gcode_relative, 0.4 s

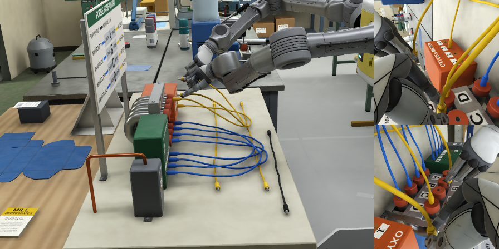R 780 -197 199, 78 -3 -62, 1 100 -4, 2, tips 16 37 134, 17 61 135, 7 49 67, -11 47 60. L 780 -37 184, 82 2 -57, 1 100 4, 4, tips 16 -33 134, 20 -57 135, 7 -49 67, -11 -47 60. Base. Camera 703 1627 724, 4 -93 -37, -100 -2 -5

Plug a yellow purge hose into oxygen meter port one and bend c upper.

T1 G91 G1 X2.0 Y-2.4 Z-60.9 A0.0 B0.7 C0.6 S0.0
T2 G91 G1 X3.3 Y3.0 Z-12.7 A0.1 B-0.6 C1.0 S0.0
T2 M100 (thumb) 1.8 -0.8 0.0
T2 M100 (middle) 0.0 0.0 1.1
